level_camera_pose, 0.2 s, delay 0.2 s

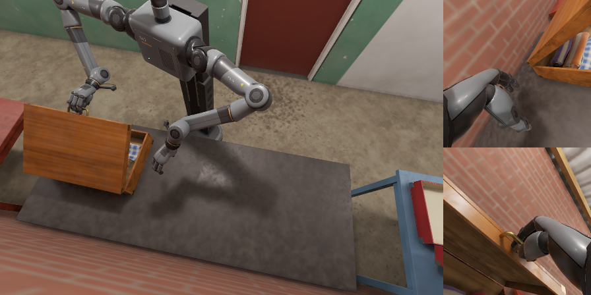R -676 897 572, -35 56 -75, -12 -82 -56, 0, tips 15 51 120, 24 55 124, 6 56 123, -14 59 120. L -248 962 334, -2 100 -4, 71 4 71, 78, tips 17 0 124, 28 -94 125, 6 -94 125, -17 -94 121. Base. Camera 1999, 2 92 39, 100 -3 0
R331724393465556425488418444000t500500500i500500500m500500500r500500500 L438741334498600496571504571078t500500500i500500500m500500500r500500500 B500500500

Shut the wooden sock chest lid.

R331729395465555424489417445000t507528481i498479489m500492497r501497499 L438741333498600496571504571078
